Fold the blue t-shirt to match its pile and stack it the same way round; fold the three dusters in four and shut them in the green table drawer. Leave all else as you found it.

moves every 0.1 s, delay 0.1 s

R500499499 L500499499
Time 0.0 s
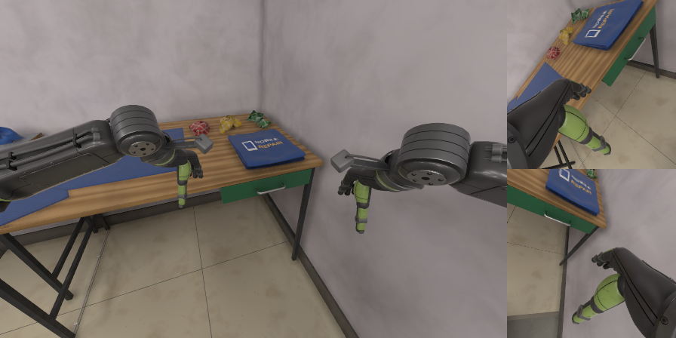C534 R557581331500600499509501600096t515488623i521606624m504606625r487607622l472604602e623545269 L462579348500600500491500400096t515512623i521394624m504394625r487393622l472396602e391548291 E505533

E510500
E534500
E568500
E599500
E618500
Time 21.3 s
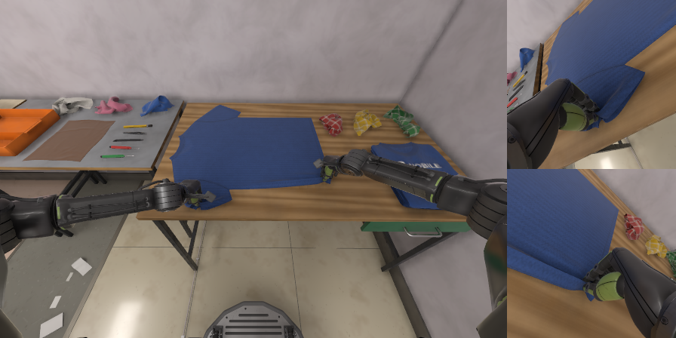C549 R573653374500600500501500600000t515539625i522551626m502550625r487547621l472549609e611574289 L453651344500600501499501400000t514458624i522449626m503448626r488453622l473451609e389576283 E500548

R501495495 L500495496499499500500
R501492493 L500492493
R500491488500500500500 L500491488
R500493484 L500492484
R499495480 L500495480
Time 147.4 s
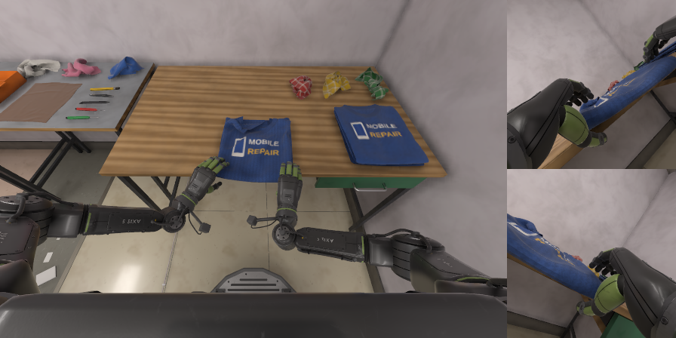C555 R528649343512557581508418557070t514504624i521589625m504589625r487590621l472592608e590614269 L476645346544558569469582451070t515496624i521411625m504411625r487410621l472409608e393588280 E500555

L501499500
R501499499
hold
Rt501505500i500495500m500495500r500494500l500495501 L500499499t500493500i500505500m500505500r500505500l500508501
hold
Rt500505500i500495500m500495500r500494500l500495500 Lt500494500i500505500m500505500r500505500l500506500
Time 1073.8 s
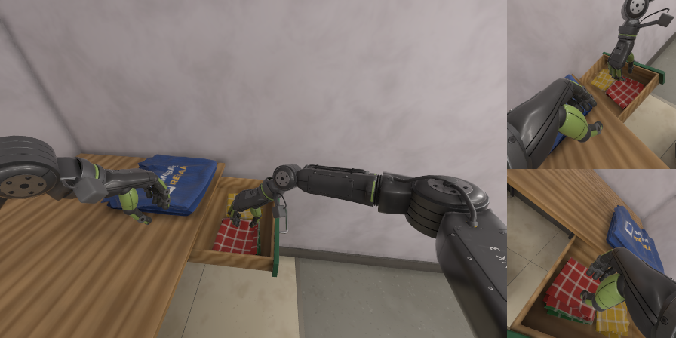C537 R495627348493600501401493512029t515525624i521568625m504569625r488569621l472571609e584563306 L448584323512599501456507411030t515476624i521431626m504430625r488430622l472428609e372558256 E500536

R529496494502505510500t500503500i500495500m500495500r500495500l500494500e536509482
R532497493502506510500t500503500i500495500m500495500r500495500l500494500e539511477
R531498493502506510500t500503500i500495500m500495500r500495500l500494500e535513476
R530499494502506510500t500504500i500494500m500495500r500495500l500494500e533515474
R530500494502506511500i500494500m500495500r500495500l500494500e530515473
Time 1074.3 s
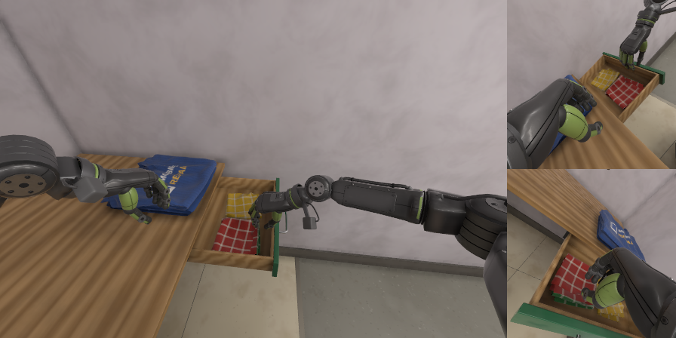C537 R509626346476597506405476521015t515530624i521560626m504560625r488561622l472561609e603567296 L448584323512599501455507411030t515476624i521431626m504430625r488430622l472428609e372558256 E500536

R532502494503506511500t500504500i500494500m500495500r500495500l500494500e529519469
R533503493503506510500t499504501i500494500m500494500r500495500e527521466
R534508493503506510500t499504501m500495500r500495500e523524465
R532512494504506511500t500505500r500496500e520524464
R528515494504506511500t500507499e514527466
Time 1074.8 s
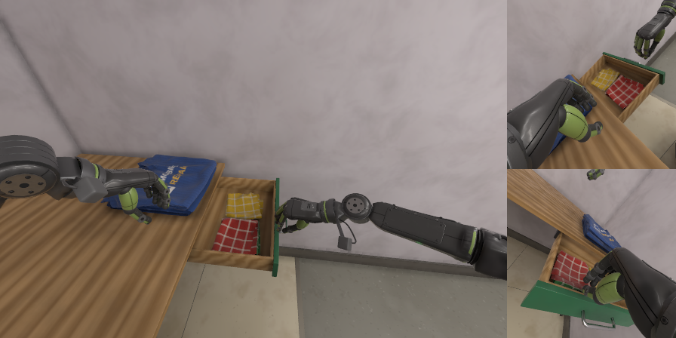C537 R525627343459590515415457529001t515535625i521552626m504552626r488553622l472553610e618577279 L448584323512599501455507411030t515476624i521431626m504430625r488430622l472428609e372558256 E500536

R522517495504506510500t501506498i500497499m500498499
R514521497504504508500t502518493i499491496m501495497
R507524499503502506500t503522491i499488495m501494497e493533482
R503528499503501505500t501512496i499493497m500498499e487537485
R502531499503500505500t500500499i500498499m499501500e483538486
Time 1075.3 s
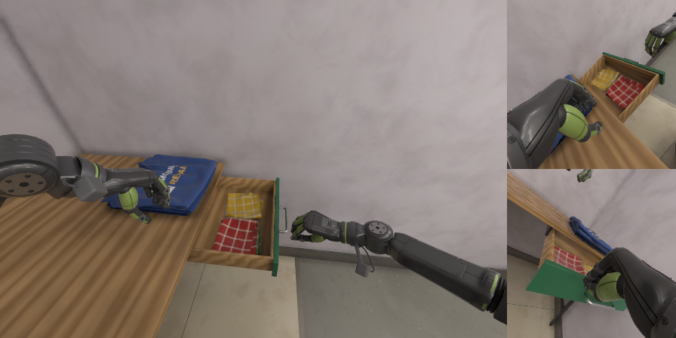C536 R534637342446581524426441533000t515543623i521550626m505549624r488551622l472553609e620592265 L448583323512599501455507411030t515476624i521431626m504430625r488430622l472428609e372558256 E500536

R498529499e481533490
R493525500501500502500e482524496
R489518501e486515501
R488511501m501499500
R492505500
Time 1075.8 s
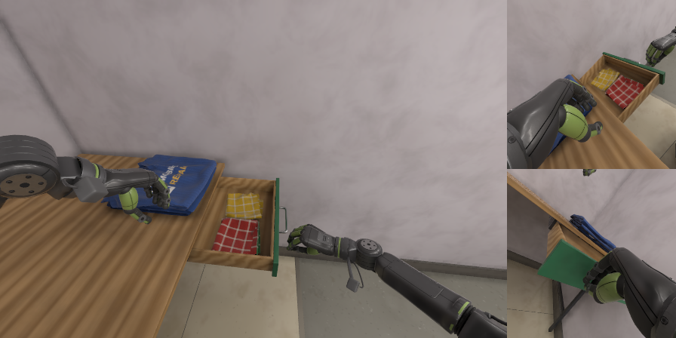C537 R532652342442577527430436532000t514541623i522551625m504550624r488551622l472553609e611607261 L448584323512599501455507411030t515476624i521431626m504430625r488430622l472428609e372558256 E500536

Rt501502500
hold
hold
R497499500
R493499501t500503499
R490499501i499497499
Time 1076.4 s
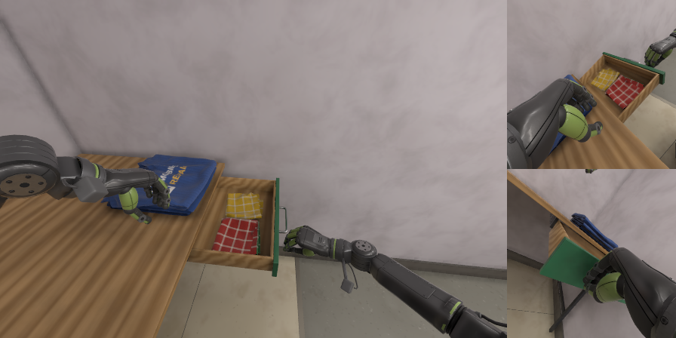C537 R530653342442577527430436532000t515541624i522551625m505549625r488551622l472553609e610609262 L448584323512599501455507411030t515476624i521431626m504430625r488430622l472428609e372558256 E500536

R490499501
R488499500
R487498501
R484499501i500499500
R479500501t501504499
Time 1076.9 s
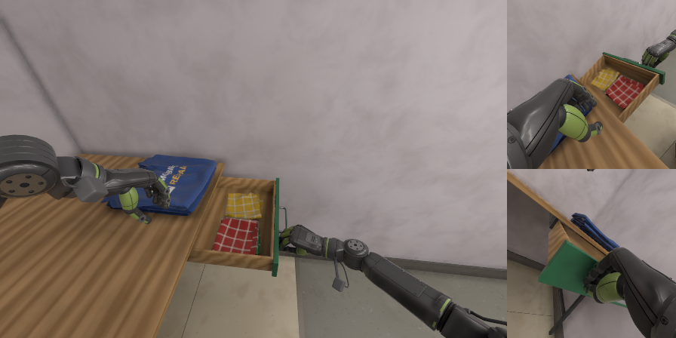C536 R525653343442577527430436532000t514539624i521547624m505547624r488551622l472553609e608610264 L448584323512599501455507411030t515476624i521431626m504430625r488430622l472428609e372558256 E500536

R474500501i500502501
R472500501
R471500502i501503501
R471500502e487502514
R470500502t501504499i501504501
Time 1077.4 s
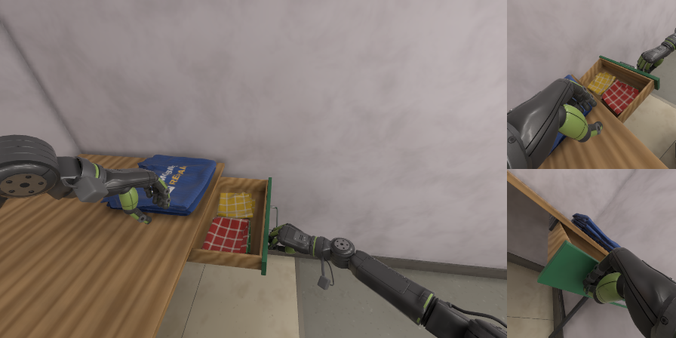C536 R515653344442577527430436532000t514538624i521546624m505546623r488551622l472553609e603611268 L448583323512599501455507411030t515476624i521431626m504430625r488430622l472428609e371558256 E500536

R469500502t501504498
R469500501
R470500501t500505498
R470500501i501506501
R469501502
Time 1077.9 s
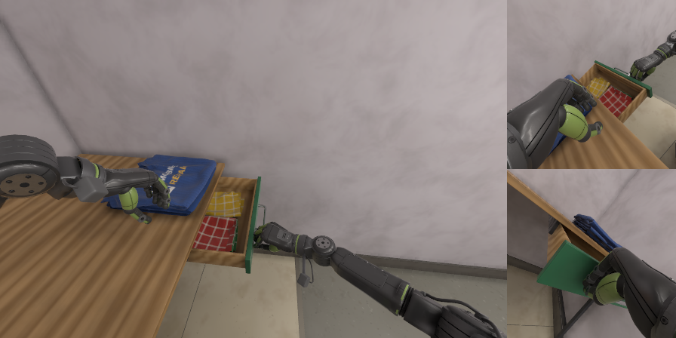C536 R502653346442577527430436532000t514536624i521545624m505545623r488551622l472553609e596613273 L448583323512599501455507411030t515476624i521431626m504430625r488430622l472428609e371558256 E500536

R469501502
R469501502t500504498e482500514
R470501501e482499514
R471501501i501507501
R472501501t500504499
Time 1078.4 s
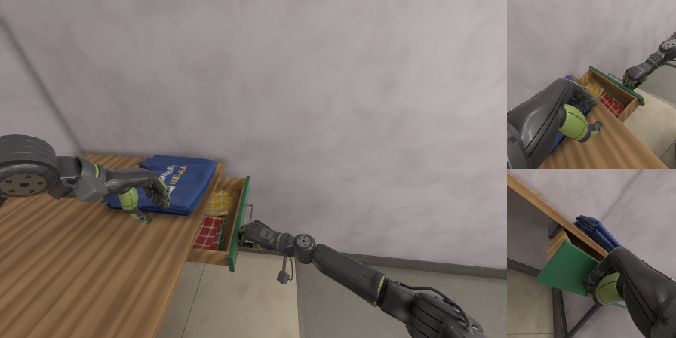C536 R489653347442577527430436532000t514536623i521545624m505545622r488551622l472553609e588613279 L448583323512599501455507411030t515476624i521431626m504430625r488430622l472428609e371558256 E500536

R472501501
R473501501
R474501501
R476501501
R478501501i502507502
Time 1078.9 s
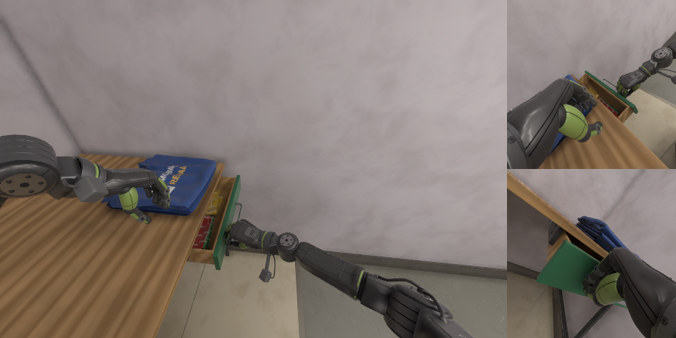C536 R477653349442577527430436532000t514536623i521545624m505545622r488551622l472553609e580614283 L448583323512599501455507411030t515476624i521431626m504430625r488430622l472428609e371558256 E500536

R480501501i502507502
R481501500
R484501500499500500500t500504499
R486501500i501508502
R490500499i501508502
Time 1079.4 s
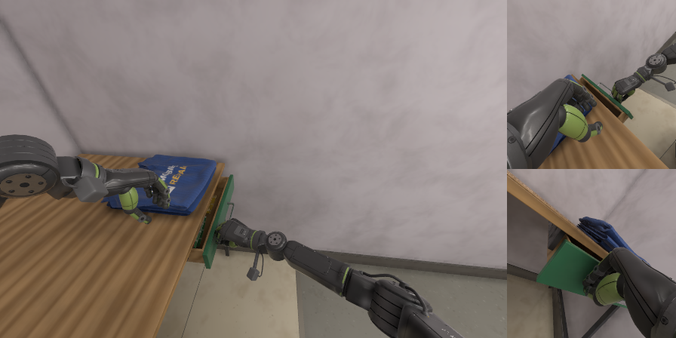C536 R470653349442577527430436532000t514536623i521545624m505544622r488551622l472553609e573614286 L448583323512599501455507411030t515476624i521431626m504430625r488430622l472428609e372558256 E500536

Ri501508502
Ri502508502
Ri502508502
R494500499500499501500i502508502
R493501498502499503500t500503499i502508502
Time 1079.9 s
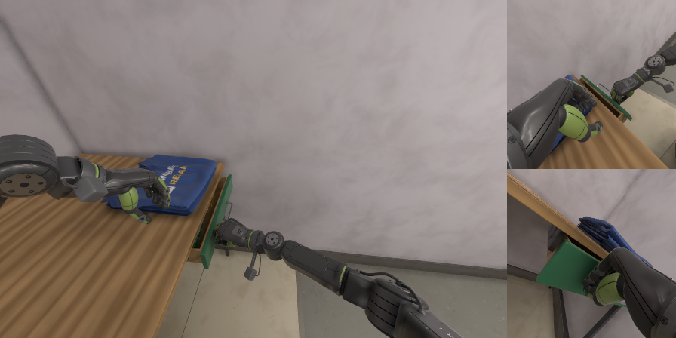C536 R468653350442577527430436532000t514536623i521545624m505544622r488551622l472553609e572613286 L448583323512599501455507411030t515476624i521431626m504430625r488430622l472428609e372558256 E500536

R493502498503499506500i502508502
R493503499504499508500i502509502
R492504499504499508500i502509502
R491504499503500506500t500504499i502509502
R490503499502500505500i502510502
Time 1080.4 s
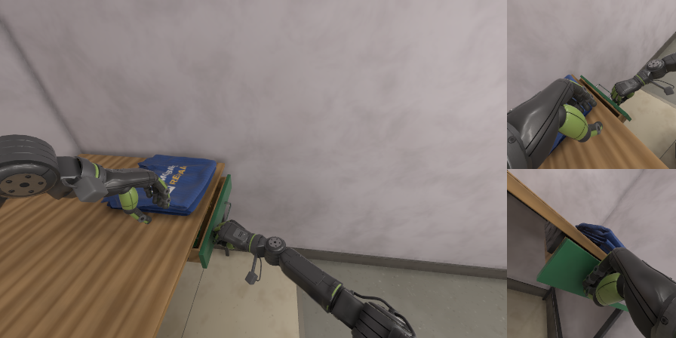C536 R467654350433568530438427528000t513535624i521543623m505546623r488551622l472553609e565622278 L448583323512599501455507411030t515476624i521431626m504430625r488430622l472428609e372558256 E500536

R490503499502500505500i502510502
R489503499502500504500i502510503
R489502499501500503500i502510502
R489502499501500502500i502510502
R489502499t500503499i502510502
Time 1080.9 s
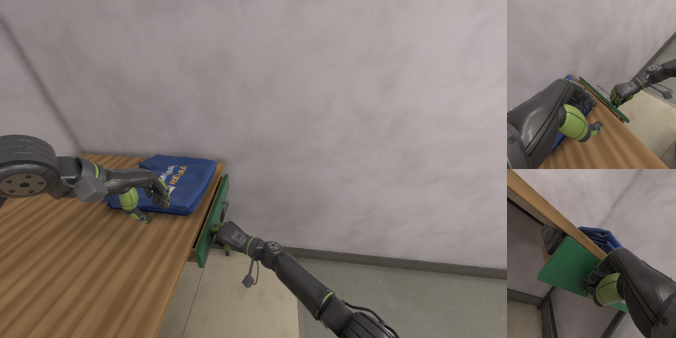C536 R464654350429563532443422526000t513535623i521543623m505547624r488551622l472553609e558625274 L448583323512599501455507411030t515476624i521431626m504430625r488430622l472428609e372558256 E500536

R490502499i502510503
R490501499i502510503
R489500499i502511503
R489500500i502511503
R490500500i502511503
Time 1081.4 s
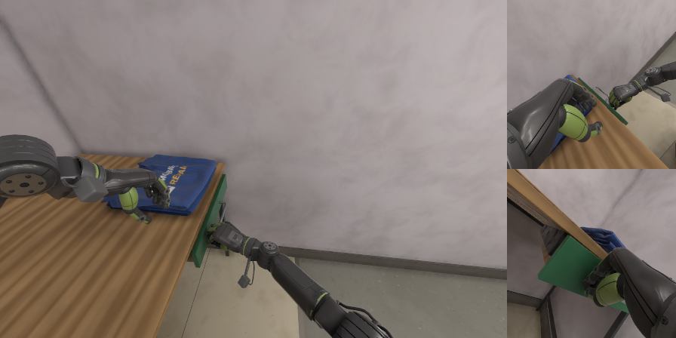C536 R461655350429562533443422526000t512535623i521543623m505547624r488551622l472553609e554625274 L448583323512599501455507411030t515476624i521431626m504430625r488430622l472428609e372558256 E500536

R490500499i502511503
R490500499i502511503
R490500500i502511503e493497504
R490500500i502511503e494496505
R491500499i502511503e494497504
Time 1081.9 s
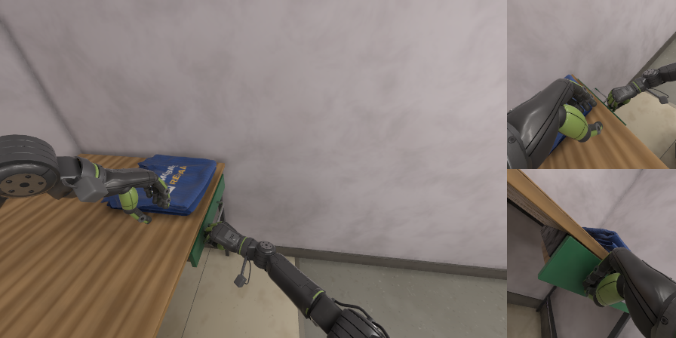C536 R458654351429562533443422526000t512535623i521543623m505547624r488551622l472553609e552624275 L448583323512599501455507411030t515476624i521431626m504430625r488430622l472428609e372558256 E500536

R491500499i502511503e493497503
R491500500i502511503e493497504
R490500500i502511503e493497504
R491500499i502511503e493498504
R490501499i503512503e491497503
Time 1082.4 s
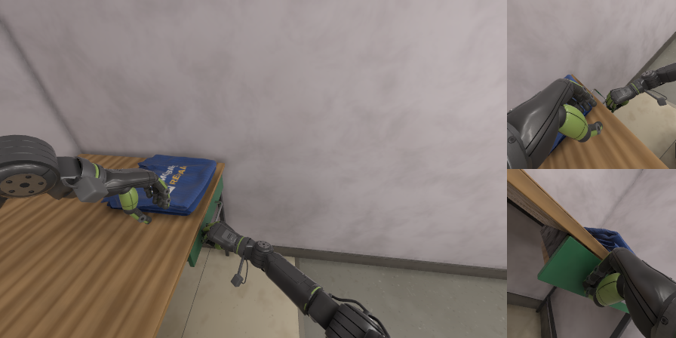C536 R456654351429562533443422526000t512535623i521542623m505546623r488551622l472553609e551623277 L448583323512599501455507411030t515476624i521431626m504430625r488430622l472428609e371558256 E500536

R490501499i503512503m499503502e491498502
R490501499i503512503e491499502
Ri503513503
Rm500504502
hold
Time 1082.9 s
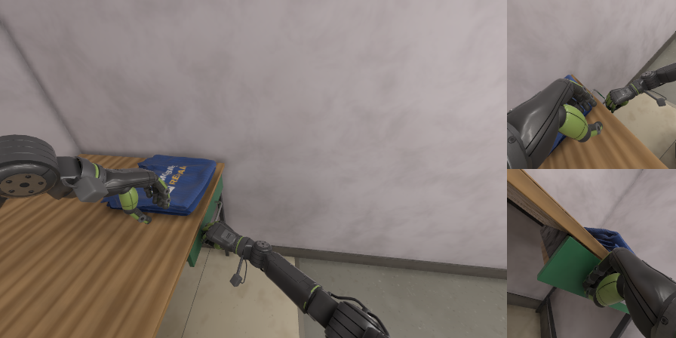C536 R455654351429562533443422526000t512534623i521542622m504545623r488551622l472553609e551622278 L448583323512599501455507411030t515476624i521431626m504430625r488430622l472428609e371558256 E500536

hold
Re485502495
Re482504491
Ri502511505e482503492
R491500499e482502493
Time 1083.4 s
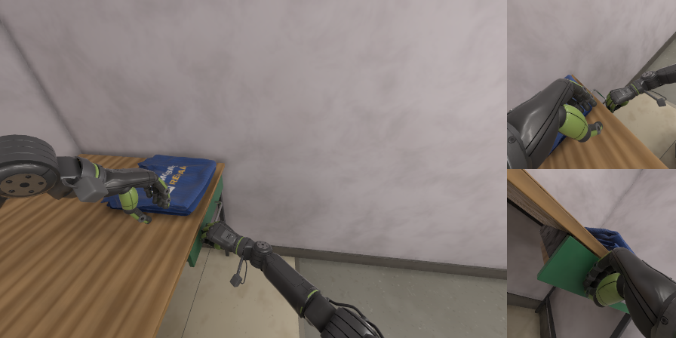C536 R455655351429562533444421526000t512535623i521543621m504545623r488551622l472553609e549623276 L448583323512599502455507411030t515476624i521431626m504430625r488430622l472428609e371558256 E500536

R492500499t501503499i502508504m500505502r500501500e484502493 Lt500507500i500493499m500493500r500492500l500492500
R498500497t500492501i503520507m499511503r499511502l498510502e494503495 L498499499t500519500i500481499m500481500r500486501l500481500
R505500496499499499500t500475502i503538508m499530505r499526502l498524502 L497497498t500519500i500482500m500482500r500482500l501484500
R514498494499499498500t501467500i503542505m499538503r500535500l501528500 L496496497
R521494492499500498500t501475499i501544502m500532501r501526498l501523498 L497495496l500497499
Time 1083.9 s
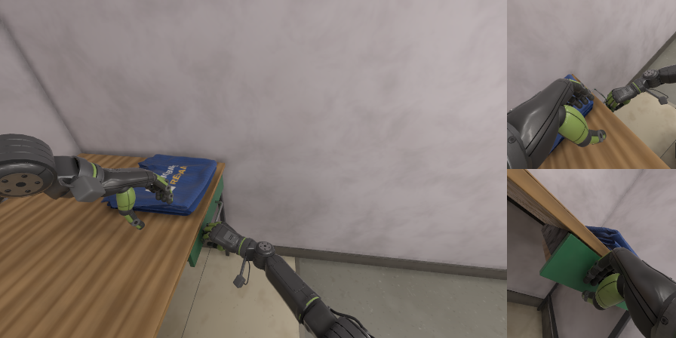C537 R459656350430563532442423527024t512520625i522555625m504561626r486569624l470570612e548625272 L447583323512599501455507411065t515493624i521413625m504413625r488414622l473410609e372558255 E500536

R524491491498502497500t501488499i500534499m501520498l501515497 L498495495i500499500
R525490490497504496500t501497500i499528495m501511498r500505499l501508498 L499496496
R525488489497505495500t501500500i498510497m500504499l501505499 L500496498
R524486489497504495500t501501500i499498500r500501500l501501500 L500496499
R519486491498503496500t501501500i500492502l500501500e545480517
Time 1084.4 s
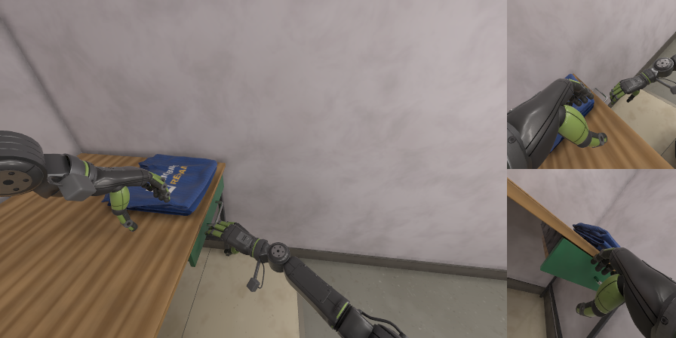C536 R472651346437570533438428533078t514502624i521599624m504590625r487590622l472592608e567627269 L446581322512599501455507411070t515496624i521411625m504411625r488411622l472408608e372557254 E500536

R514489493498503497500i500493501e536477520 L500498499
R511490493498502498500e526481514 L500498498
R510489492498502498500t500501500i500498500e515494500 L500497498
R512486490497503497500t501501500e505512479 L501497498
R518483488497505496500i500499500 L500496498
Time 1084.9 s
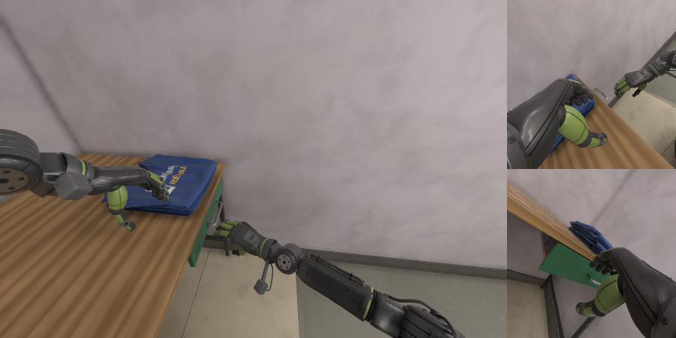C537 R479646342443574534436433538072t514503624i521590625m504590625r487590622l472591609e584618275 L445580321512599501455507411070t515496624i521411625m504411625r488411622l472408608e371557253 E500536

R522481488497506495500 L500496498
R522482488497506495500 L500497498
R520482487496506495500 L500497498
R520482486496507495500 L499497498
R519481486496507495500 L499497498
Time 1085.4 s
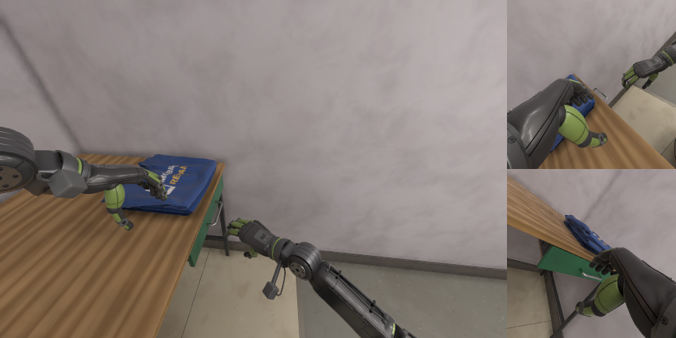C536 R490636336453581534435442550071t515504624i521589625m504590625r487590622l472591609e584627260 L445579321512599502455507411070t515496624i521411625m504411625r488411622l472408608e371557253 E500536

R518481485496506495500 L500497497
R518481485496506496500 L500497497
R517481485496506496500 L500497498
R516480484496506495500 L500497498
R516479483496506495500 L500497498
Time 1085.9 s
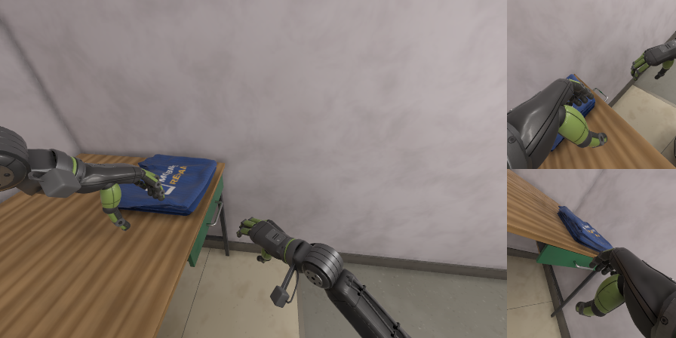C536 R500627328464587533438451561071t515504624i521589625m504590625r487590622l472591609e585629254 L444578320512599501455507411070t515496624i521411625m504411625r488411622l472408608e371556252 E500536

R515479483495506496500 L500497497
R515479483496507496500 L500497497
R512482485497506496500
R509487489497504497500 L501498498
R505492494
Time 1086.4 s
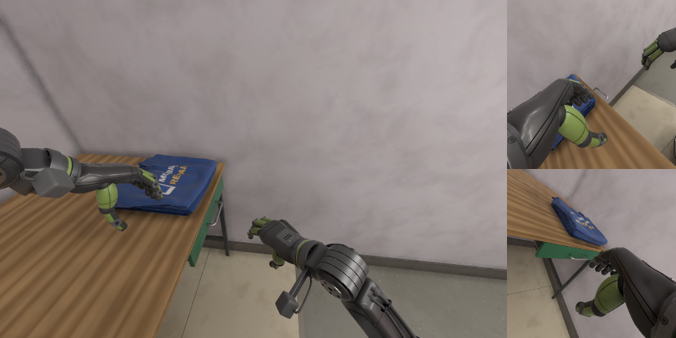C536 R508617320475592530442461571071t515504624i521589625m504590625r487590622l472591609e584629255 L444577319512599502455507411070t515496624i521411625m504411625r488411622l472408608e371556251 E500536

hold
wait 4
L501499500
L501499501
R501500500
hold
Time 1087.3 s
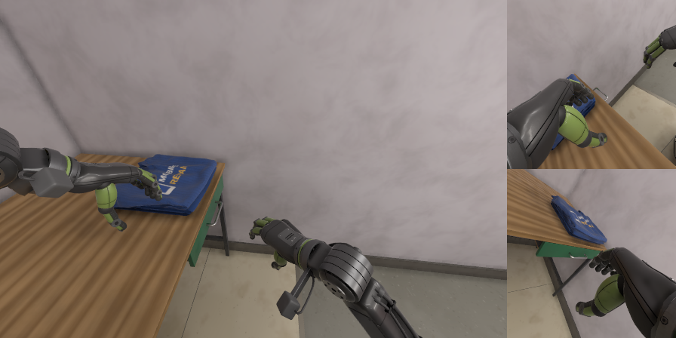C536 R508615319476592529442462572071t515504624i521589625m504590625r487590622l472591609e584628256 L443577319512599501455507411070t515496624i521411625m504411625r488411622l472408608e371556251 E500536

hold
hold
hold
hold
hold
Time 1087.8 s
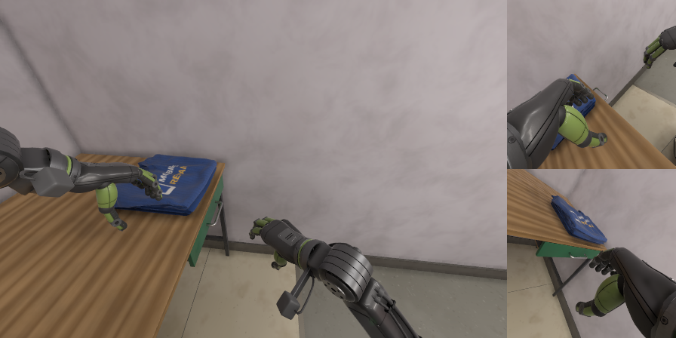C536 R508616319476592529442462572071t515504624i521589625m504590625r487590622l472591609e584628256 L443577319512599501455507411070t515496624i521411625m504411625r488411622l472408608e371556251 E500536

hold
hold
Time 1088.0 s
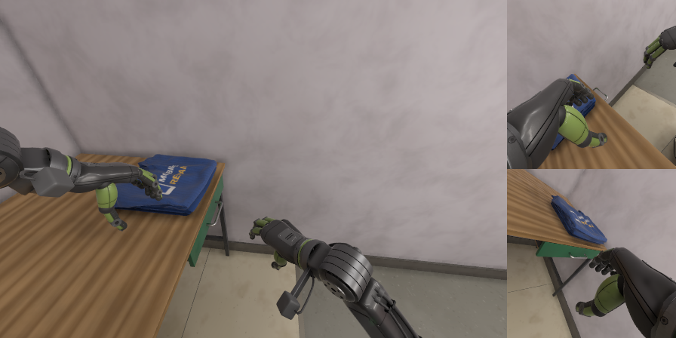C536 R508616319476592529442462572071t515504624i521589625m504590625r487590622l472591609e584628256 L443577319512599501455507411070t515496624i521411625m504411625r488411622l472408608e371556251 E500536

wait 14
R501499500
done
